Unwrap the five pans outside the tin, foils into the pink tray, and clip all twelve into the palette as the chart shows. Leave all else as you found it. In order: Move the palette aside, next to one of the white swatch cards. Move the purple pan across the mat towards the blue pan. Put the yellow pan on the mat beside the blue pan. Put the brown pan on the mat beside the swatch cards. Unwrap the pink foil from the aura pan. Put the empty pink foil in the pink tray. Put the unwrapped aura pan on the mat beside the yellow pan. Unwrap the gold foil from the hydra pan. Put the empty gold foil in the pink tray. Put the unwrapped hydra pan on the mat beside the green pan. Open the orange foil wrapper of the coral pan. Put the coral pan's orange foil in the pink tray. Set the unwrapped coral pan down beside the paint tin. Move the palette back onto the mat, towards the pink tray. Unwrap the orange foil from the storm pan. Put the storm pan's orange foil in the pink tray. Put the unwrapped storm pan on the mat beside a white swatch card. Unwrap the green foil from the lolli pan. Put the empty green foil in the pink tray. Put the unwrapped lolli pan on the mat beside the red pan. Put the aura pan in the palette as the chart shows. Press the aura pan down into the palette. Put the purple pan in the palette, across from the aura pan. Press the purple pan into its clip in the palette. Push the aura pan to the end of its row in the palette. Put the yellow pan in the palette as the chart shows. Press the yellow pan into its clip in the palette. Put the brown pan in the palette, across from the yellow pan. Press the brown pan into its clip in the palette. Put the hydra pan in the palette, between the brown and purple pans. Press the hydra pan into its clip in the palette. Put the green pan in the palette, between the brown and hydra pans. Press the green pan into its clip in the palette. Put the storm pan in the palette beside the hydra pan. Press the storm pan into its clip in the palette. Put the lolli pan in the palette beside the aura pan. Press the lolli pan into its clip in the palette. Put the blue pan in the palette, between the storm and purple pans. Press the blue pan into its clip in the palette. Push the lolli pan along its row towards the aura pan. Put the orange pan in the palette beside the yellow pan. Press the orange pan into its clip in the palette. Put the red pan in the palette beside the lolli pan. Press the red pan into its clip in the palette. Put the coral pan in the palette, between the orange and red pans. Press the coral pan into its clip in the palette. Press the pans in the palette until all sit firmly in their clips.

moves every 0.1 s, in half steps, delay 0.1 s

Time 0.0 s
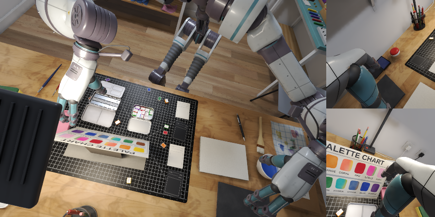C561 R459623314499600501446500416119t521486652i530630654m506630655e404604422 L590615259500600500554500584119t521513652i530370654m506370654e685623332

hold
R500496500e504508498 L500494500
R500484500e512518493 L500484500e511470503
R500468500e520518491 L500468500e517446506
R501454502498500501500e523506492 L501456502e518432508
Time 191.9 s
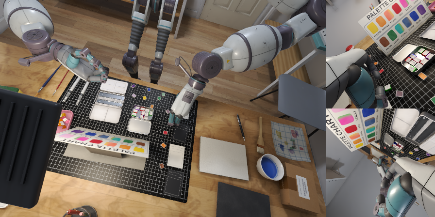C561 R468602341574436478561577479009t524537633i526578635m509554593e357616461 L536653324499600497539503592011t524464633i526420635m509445593e650564392

L496546500
L497532499
L500516500
hold
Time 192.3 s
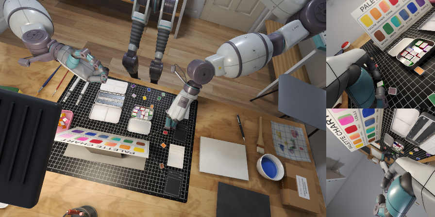C561 R468602341574436478561577479009t524537633i526578635m509554593e357616461 L535662324499600496538504592011t524464633i526420635m509445593e648567389

hold
hold
Lt500499500i500501500
Lt500495500i500505500
hold
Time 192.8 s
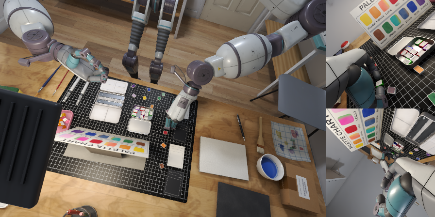C561 R468602341574436478561577479009t524537633i526578635m509554593e357616461 L535662324499600496538504592010t524464633i526421635m509445593e648568389

Li501505500
Lt500498500i501505500
Lt500498500i501505500
Lt500501500i500501500
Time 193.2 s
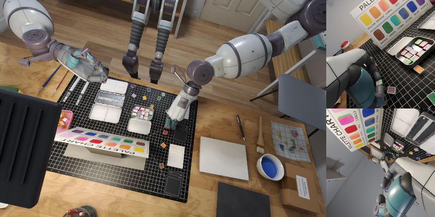C561 R468602341574436478561577479009t524537633i526578635m509554593e357616461 L535662324499600496538504592003t524459633i527427635m509445593e648568389

Lt500497498i500503498m500500498
L500502500t501493496i501506496m500501496
Lt501492496i501507496
L500498500t501491497i501509496m500500496
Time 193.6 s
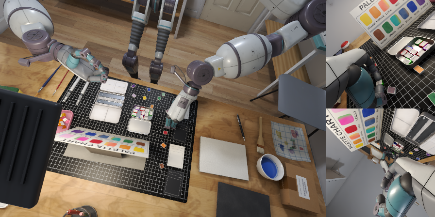C561 R468602341574436478561577479009t524537633i526578635m509554593e357616461 L535663324499600496538504592001t524458632i527428635m509446590e648568389

L500480500502500504500i502509496m500500496
L497458499503498505500m500500496
L489436501504498511500m500500496
L472426504505496518500m500500496
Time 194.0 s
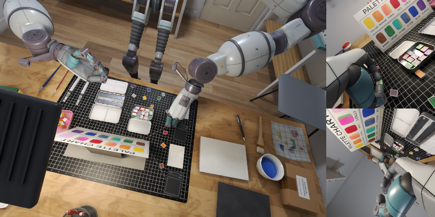C561 R468602341574436478561577479009t524537633i526578635m509554593e357616461 L535657324496600498537504593000t524458632i528428635m509446585e649566390

L449422507509496525500e504478498
L431426511511496528500m500500496e492484486
L420426512512496530500e488490482
L418428513510494531500e484496479
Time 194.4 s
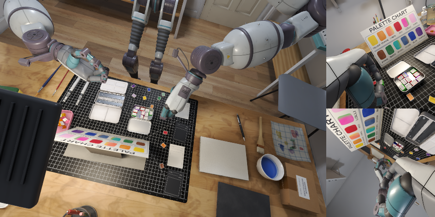C561 R468602341573436478561577479009t524537633i526578635m509554593e357616461 L523641326479598503534504594001t524458632i528428635m509446580e650562390

L420426512511494533500m500498499
L420428512511494533500
L420428512511496533500
L418430513510496531500
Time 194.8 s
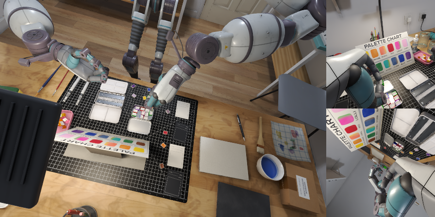C561 R468602341574436478561577479009t524537633i526578635m509554593e357616461 L505626329458590509529503596001t524458633i528428635m509444579e646562386

L418428513510494531500e476506472
L419428515510494531500e473508472
L419430515511494533500e471514473
L421434514510496531500e468520472
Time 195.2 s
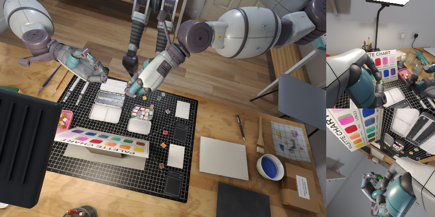C561 R468602341573436478561577479009t524537633i526578635m509554593e357616461 L488610332439578514525502597002t524458633i528428635m509444579e641563380

L429442512508496527500e469522473
L441454510506496524500e470522478
L455480509504498516500
L467504507
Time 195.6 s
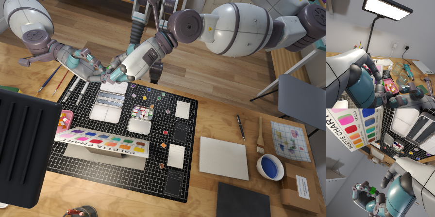C561 R468602341573436478561577479009t524537633i526578635m509554593e357616461 L473599335426565516522500598002t524458633i528428635m509444579e634567374

L483510502
L494504501
hold
hold
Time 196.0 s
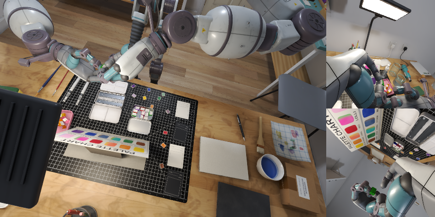C561 R468602341574436478561577479009t524537633i526578635m509554593e357616461 L470600335425564517522500598002t524458633i528428635m509444579e631570372

R503492489500498500500
R506486478500496500500
R510482476500496500500
R511488483500498500500
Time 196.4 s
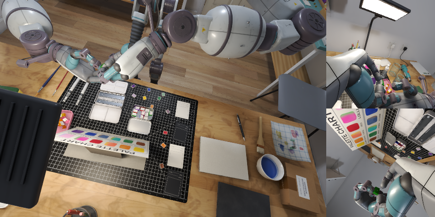C561 R469600338574436479561577480009t524537633i526578635m509554593e357616459 L470600335425564517522500598002t524458633i528428635m509444579e631570373

R509492491
R504496498
Lt502492497
hold
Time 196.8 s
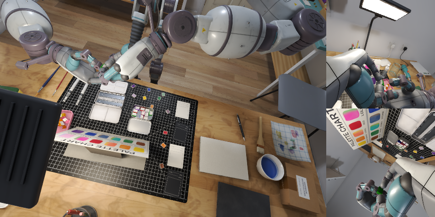C561 R470598337574436480561577481009t524537633i526578635m509554593e358616455 L470600335425564517522500598002t524458633i528428635m509444579e631570372

hold
R502500499
R502498499
R504496498
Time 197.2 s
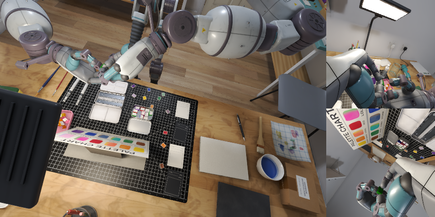C561 R471598337574436480561577481009t524537633i526578635m509554593e358616455 L470600335425564517522500598002t525458633i528428635m509444579e631570373

hold
R504498500
R504496500
R500500500
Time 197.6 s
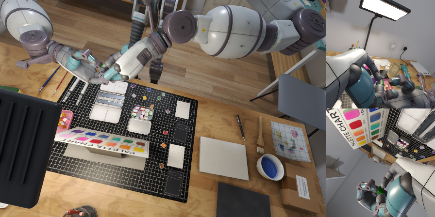C561 R471598337574436480561577481009t524537633i526578635m509554593e358616455 L470600335425564517522500598002t525458633i528428635m509444579e631570373

Ri500501501
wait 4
R500498500
hold
R498494501
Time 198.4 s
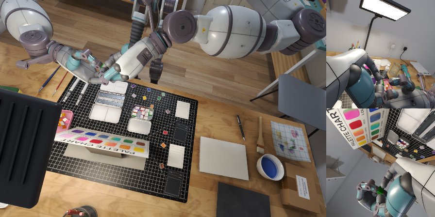C561 R471598337574436480561577481009t524537633i526579635m509554593e358616455 L470600335425564517522500598002t525458633i528428635m509444579e631570373

R494490501i499500500
R490486503
R490484503
R489484504
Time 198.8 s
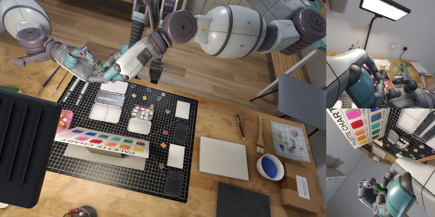C561 R470596337574436479561577481009t524537633i526579635m509554593e357614455 L470600335425564517522500598002t525458633i528428635m509444579e631570373

R489484504
R492486502
R496488502
R498500501i500499500
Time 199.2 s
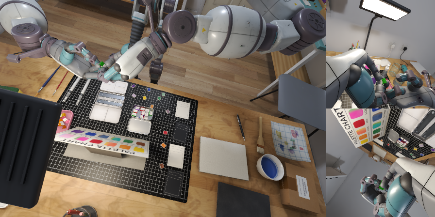C561 R468593338574436479561577481009t524537633i526579635m509554593e356613456 L470600335425564517522500598002t525458633i528428635m509444579e631570373

R500512500
R510526497
R521534493
R528540489
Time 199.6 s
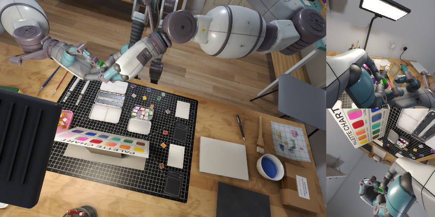C561 R469596337574436480561577481009t524537633i526578635m509554593e357614457 L470600335425564517522500598002t525458633i528428635m509444579e631570373

R531538490
R519526494
R508510498
hold
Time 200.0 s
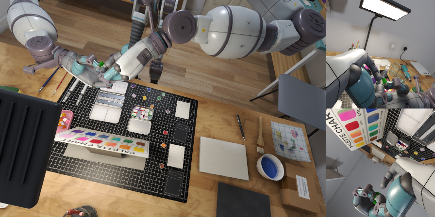C561 R474602336574436480561577481009t524537633i526578635m509554593e361619454 L470600335425564517522500598002t525458633i528428635m509444579e631570373

hold
R499496498500502500500
R500494496500504500500
R502492495
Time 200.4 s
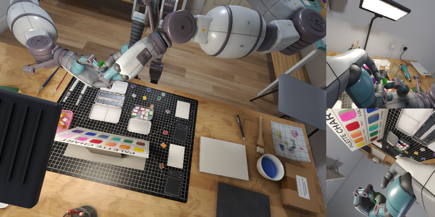C561 R474601335574436479561577480009t524537633i526578635m509554593e361619454 L470600335425564517522500598002t525458633i528428635m509444579e631570373

hold
R504498498
R504502500
R506506499
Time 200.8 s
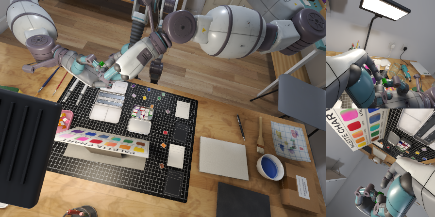C561 R474601335574436478561577480009t524537633i526578635m509554593e361618454 L470600335425564517522500598002t525458633i528428635m509444579e631570373

R508510498t500501500
R511512496
R511514496
R511516496t499500501
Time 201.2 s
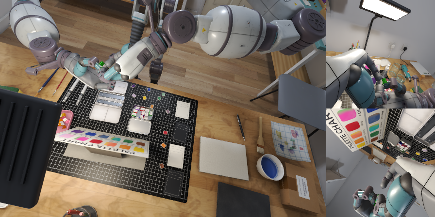C561 R476603334574436478561577480008t524538633i526578635m509554593e362620453 L470600335425564517522500598002t525458633i528428635m509444579e631570373

R511516496
R511512496
R510508497t500501500
R500504500e496494497
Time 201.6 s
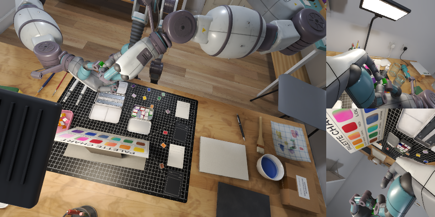C561 R478606334573436479561577480008t524538634i526578635m509554593e364622452 L470600335425564517522500598002t525458633i528428635m509444579e631570373

R490500503
R481488506
R477476508
R476468511
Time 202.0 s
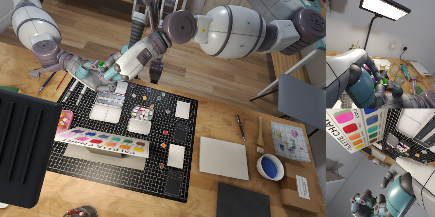C561 R476605334574436478561577480008t524538634i526578635m509554593e363620453 L470600335425564517522500598002t525458633i528428635m509444579e631570373

R479472512
R489480506
R501488502
R508492498
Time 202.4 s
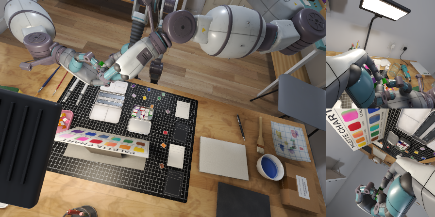C561 R472599336574436478561577480008t524538634i526578635m509554593e359617455 L470600335425564517522500598002t525458633i528428635m509444579e631570373

R508494498
R508494498
R505496497
R504498498
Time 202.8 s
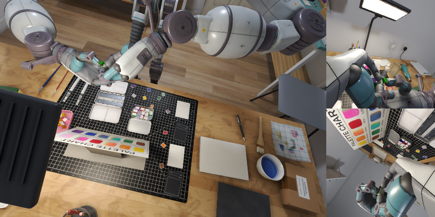C561 R474598336574436478561577480008t524538634i526578635m509554593e360617454 L470600335425564517522500598002t525458633i528428635m509444579e631570373

hold
hold
hold
Rt500503500i500497500
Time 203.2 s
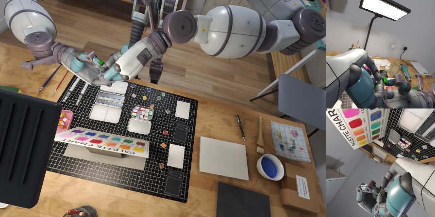C561 R474598335574436478561577480008t524538634i526578635m509554593e360617454 L470600335425564517522500598002t525458633i528428635m509444579e631570373

Rt501505500i501495500
Lt503492497i501509495
Rt500499499i500498500
Rt500501498i500498499m500500499
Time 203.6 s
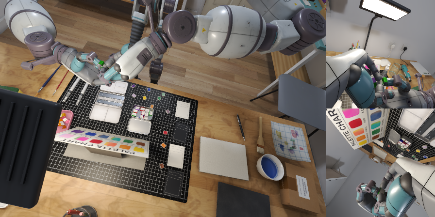C561 R474598335574436478561577480004t524541634i527575636m509554593e360617454 L470600335425564517522500598002t525458633i527428635m509444579e631570373

Rt500504497i501496497m500500496
Rt500507497i501494497
Rm500500496
R498500501i501494498m500500496
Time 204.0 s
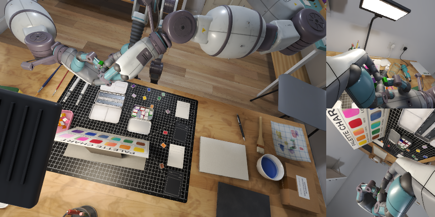C561 R474598335574436478561577480004t524541633i527574635m509554589e360617454 L470600335425564517522500598002t526458633i527428635m509444579e631570373

R496502500t501507498m500500496
R494504501m500500496
R490508503m500500496
R489510504
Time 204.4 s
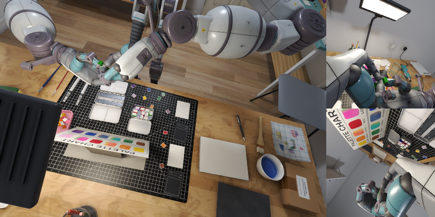C561 R473599336574436478561577480003t524541633i527575635m509555584e360617454 L470600335425564517522500598002t527458633i527428635m509444579e631570373

R484514504i501493497m500500496 Lt500491497i502510495
R486512503
hold
Rm500501498
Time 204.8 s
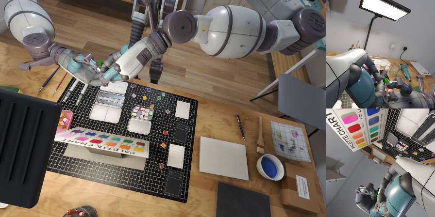C561 R471601336574436478561577480003t524541633i527574635m509555580e360617456 L470600335425564517522500598001t527458633i527429635m509444579e631570373

hold
hold
R491508509 L507492496498504496500
R484516520 L511490491495506491500
R484516541 L494502485490510485500
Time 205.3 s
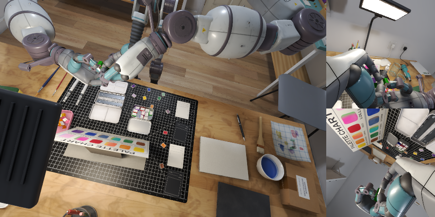C561 R470601337574436478561577480004t524541633i527574635m509556578e359618457 L471600335425564517523501597002t527458634i527429635m509444579e632569373

R489512559 L470524482486514483500
R492510573e475484562 L451540477481518478500
R492512577e475480566 L446548473478518478500
R495508574e487492567 L446550473478518476500
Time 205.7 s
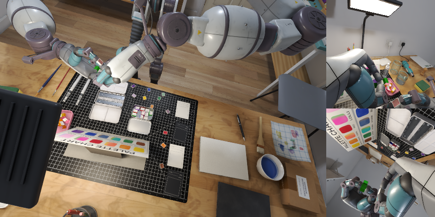C561 R468604348573436478561577479004t524541633i527574635m509556578e356616468 L467604331435574517532507594002t527458634i527429635m509444579e625567367

R495506562500498500500e501508564 L447550474478520476500
R497506548 L447550474476520477500
R497504531 L444548474476518477500e424488457
R499502514 L444550474478518476500t499491496e423488460
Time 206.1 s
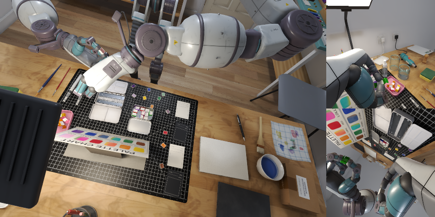C561 R466606361574436478561577480004t524541633i527574635m509556578e354615480 L456615326451586512547515587002t527458634i527429635m509444579e611566358

L444548474478520476500e422486463
R500500500 L445552475478520476500
L445550475476518477500
L445550475476518477500
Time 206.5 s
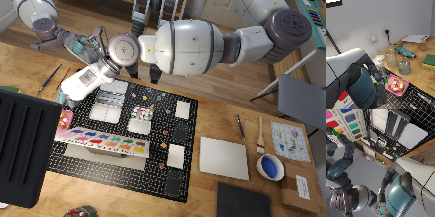C561 R466606363573436478561577480004t524541633i527574635m509556578e354615482 L445626320467594503562519576002t526458634i527428635m509444579e595564350

L445550475478518476500e416488476
L445550475478520476500e411488479
L445550475476520477500e411494483
L447552479476518477500e413496487
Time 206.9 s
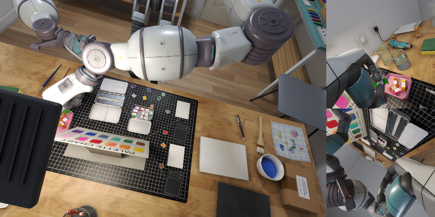C561 R466606363573436478561577480004t524541633i527574635m509556578e354615482 L435636314483598491575518564002t526458634i527428635m509444579e577562345

L450550480478518478500
L459548484480516481500
L471548489483512486500
L485546494486508492500
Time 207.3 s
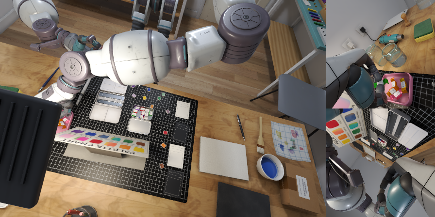C561 R466606363573436478561576480004t524541633i527574635m509556578e354615482 L425647309497597477585515551002t526458634i527428636m509444579e560562342

L495536498491506496500
L501520502e496508502
L501506502498502501500
hold
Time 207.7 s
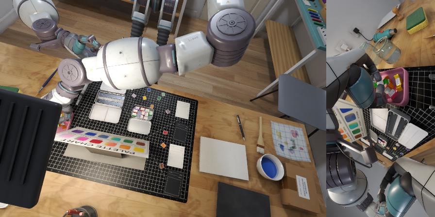C561 R466606363574436478561577480004t524541633i527574635m509556578e354615482 L423654309500596471588514546002t526458634i527428636m509444579e556566343

L501502502
Lt499493497i501508496
Lt500498499i501503499
Lt500501500i500499500
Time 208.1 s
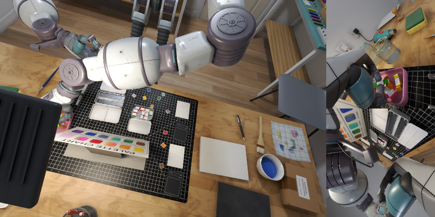C561 R466606363574436478561577480004t524541633i527574635m509556578e354615482 L423654309499596470588515545002t525458634i527428636m509444579e556565343

hold
Lt500502500
Lt500503500i500496500m500501503
Lt499505500i499493500m500502508
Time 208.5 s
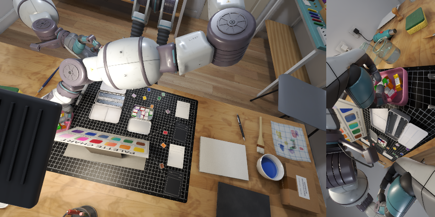C561 R466606363574436478561577480004t524541633i527574635m509556578e354615482 L423654309499596471588515545003t525459634i527428636m509444579e556565343

Li499493500m500502509
Lm500501509
Lm500500506
L500496500m500499504
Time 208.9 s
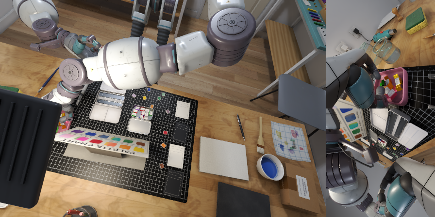C561 R466606363574436478561577480004t524541633i527574635m509556578e354615482 L423654309499596471588515545010t525464634i526420636m509446588e556565343

L500480500504496503500
L504460500509494504500
L518450504515490510500m500500501
L534448511518486515500e557484500
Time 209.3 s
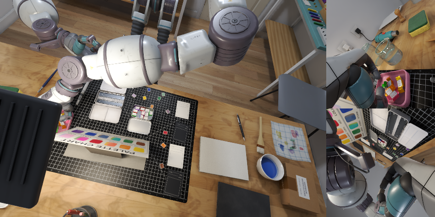C561 R466606363574436478561577480004t524541633i527574635m509556578e354615482 L423650309499596473587515548011t524464634i526420636m509445592e557564343

L547448520521482521500e578494505
L555444520522480524500e590498510
L560448522523480526500
L559448524523480526500
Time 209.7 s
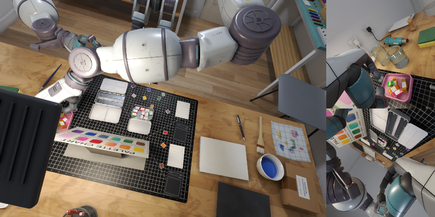C561 R466606363574436478561577480004t524541633i527574635m509556578e354615482 L432639313488598486578518560011t524464634i526420636m509446593e572562344

L559448524525480525500
L559448524524480523500e587504525
L558448523524480523500e584504529
L559450524525480525500e585506533
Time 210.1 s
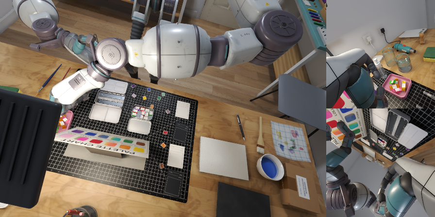C561 R466606363574436478561577480004t524541633i527574635m509556578e354615482 L443628318471596499565520574011t524464634i526420636m509446593e591564348

L559450524523480526500e585508538
R501500497 L559450524523480526500
R504496486 L557448525523480526500
R508492468 L557450525525482525500
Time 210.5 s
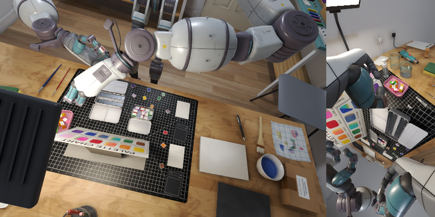C561 R466606363574436478561577480004t524541633i527574635m509556578e354615482 L455617323454588509549517585011t524464634i526420636m509446593e608566356

R515486448 L557450525525482525500
R519480435 L558450523522480524500e574496548
R521478427 L557452525522480524500
R521476422 L553454526522482524500
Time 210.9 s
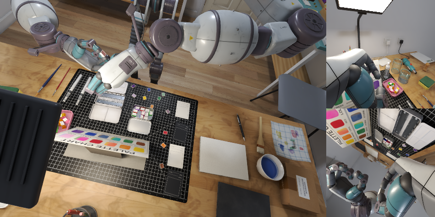C561 R469603354574436479561577480004t524541633i527574635m509556578e356618472 L466606329438577515534510594011t524464634i526420636m509446593e624567366

R520478429 L536470524520486519500
R518482442 L515488519514490513500
R511490457 L493506513507494508500
R505494472 L483514507
